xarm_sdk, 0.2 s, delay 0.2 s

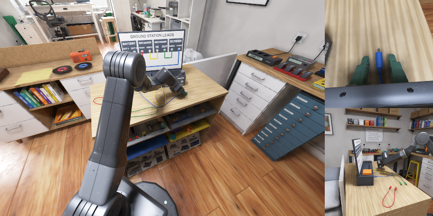R 80 -742 17, -44 -53 -73, -77 64 0, 33. Base. Head -60 45. Camera -129 -74 540, 36 -61 -71, -87 -50 0
arm.set_servo_cartesian([79.7, -741.5, 17.4, 179.8, -43.2, -129.6])
arm.set_gripper_position(259)
base.move(0.0, 0.0, 0.0)
head.move(-59.9, 44.9)

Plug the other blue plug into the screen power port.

arm.set_servo_cartesian([80.1, -741.1, 16.6, 179.8, -43.3, -129.6])
arm.set_gripper_position(4)
base.move(0.1, 0.0, 0.0)
